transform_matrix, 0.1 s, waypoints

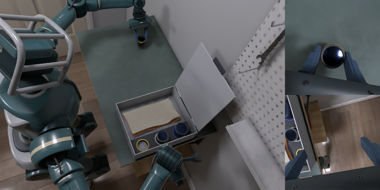R 407 -386 207, 26 1 -97, 0 -100 -1, 110. L 570 332 64, 0 -41 -91, -100 1 0, 45. Base. Camera 164 -510 1119, 24 42 -87, 93 -36 7
right matrix: 0.966 -0.004 0.258 0.407 -0.006 -1.000 0.007 -0.386 0.258 -0.008 -0.966 0.207; gripper: 0.110
left matrix: -0.005 -1.000 -0.001 0.570 -0.913 0.005 -0.408 0.332 0.408 -0.001 -0.913 0.064; gripper: 0.045
base: 0.000 0.000 0.000

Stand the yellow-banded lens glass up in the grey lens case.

right matrix: 0.966 -0.004 0.258 0.406 -0.006 -1.000 0.007 -0.385 0.258 -0.008 -0.966 0.207
left matrix: 0.002 -1.000 0.003 0.545 -0.907 -0.003 -0.421 0.268 0.421 -0.002 -0.907 0.103; gripper: 0.033
base: 0.000 0.001 0.000
